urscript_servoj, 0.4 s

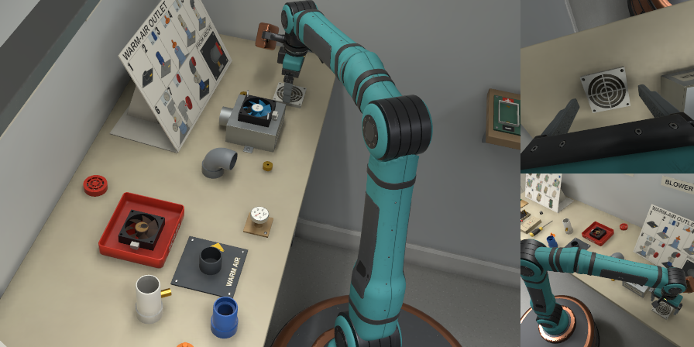R joints 58 7 98 0 75 -59, 415 -561 40, 0 0 -100, -2 100 0, 106. Camera 187 1046 1326, 12 -69 -71, -96 -25 8
servoj([1.0080, 0.1255, 1.7058, -0.0007, 1.3090, -1.0293])
rq_move(8)

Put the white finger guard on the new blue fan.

servoj([1.0080, 0.1344, 1.7340, -0.0007, 1.2719, -1.0294])
